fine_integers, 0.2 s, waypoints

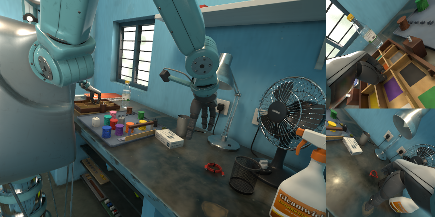R 302 -500 206, 0 0 -100, 100 0 0, 96, tips 15 -12 123, 21 106 124, 4 106 125. L 532 394 39, 7 1 -100, -99 13 -6, 0, tips 16 -40 124, 22 -53 125, 5 -54 126. Base. Camera -135 -672 376, 79 56 -25, 60 -79 13
30199,-50027,20583,-22206,-22219,4,9600,1505,-1193,12310,2121,10563,12425,405,10616,12531,53210,39378,3916,-20321,23210,-544,0,1565,-3974,12418,2226,-5290,12545,458,-5354,12575,0,0,0

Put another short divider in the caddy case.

30197,-50030,20583,-22207,-22219,4,9600,1501,-1189,12311,2123,10560,12426,403,10614,12531,53212,39370,3900,-20316,23209,-544,0,1613,-3902,12420,2228,-5291,12544,457,-5355,12575,-3,17,-1
